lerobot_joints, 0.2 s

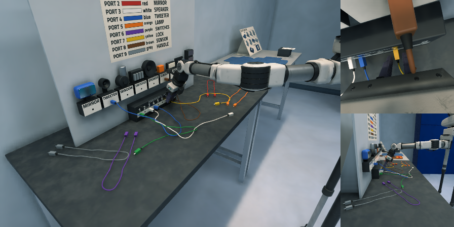R joints -53 91 96 72 -82 -58 -23, 942 183 48, 47 1 -88, 1 -100 0, 27. Torso joints 648. Base. Camera 285 956 497, 57 -67 -47, -77 -63 -4
{"j1.pos": -52.6, "j2.pos": 90.7, "j3.pos": 96.2, "j4.pos": 71.8, "j5.pos": -81.8, "j6.pos": -58.2, "j7.pos": -23.2, "grip.pos": 24, "t1.pos": 647.8, "forward.pos": 0.0, "left.pos": 0.0, "turn_left.pos": 0.0}

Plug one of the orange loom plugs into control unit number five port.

{"j1.pos": -54.1, "j2.pos": 92.0, "j3.pos": 95.2, "j4.pos": 74.2, "j5.pos": -82.3, "j6.pos": -59.7, "j7.pos": -23.9, "grip.pos": 24, "t1.pos": 647.8, "forward.pos": 0.2, "left.pos": 0.0, "turn_left.pos": 0.0}
